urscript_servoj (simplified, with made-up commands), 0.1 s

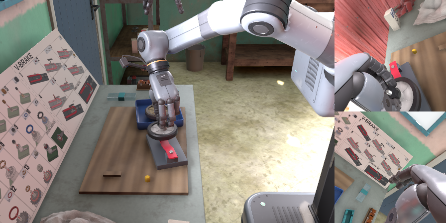R joints 84 71 -39 89 -103 96 -146, 575 -193 332, 0 0 -100, 100 0 0, 96, tips 17 -13 122, 29 106 123, 6 107 125, -18 107 121. L joints 119 37 -118 86 122 -98 169, 571 154 98, 0 0 -100, 43 -90 0, 23, tips 17 -26 124, 25 -64 125, 6 -65 125, -13 -41 67. Torso joints 469. Camera 522 952 581, 4 -87 -49, -100 -3 -1
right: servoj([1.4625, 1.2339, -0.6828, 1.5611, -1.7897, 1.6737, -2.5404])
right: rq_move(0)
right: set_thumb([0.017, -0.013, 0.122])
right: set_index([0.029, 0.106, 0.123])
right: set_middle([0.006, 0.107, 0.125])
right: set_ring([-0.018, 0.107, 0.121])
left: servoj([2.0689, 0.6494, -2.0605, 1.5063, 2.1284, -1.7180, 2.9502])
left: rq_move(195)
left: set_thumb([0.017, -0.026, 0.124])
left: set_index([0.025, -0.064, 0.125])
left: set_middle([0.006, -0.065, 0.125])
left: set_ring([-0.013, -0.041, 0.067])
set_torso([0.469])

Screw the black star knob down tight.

left: servoj([2.0805, 0.6678, -2.0623, 1.5525, 2.0876, -1.6981, 2.9060])
left: rq_move(204)
left: set_thumb([0.017, -0.025, 0.124])
left: set_index([0.024, -0.060, 0.125])
left: set_middle([0.006, -0.062, 0.125])
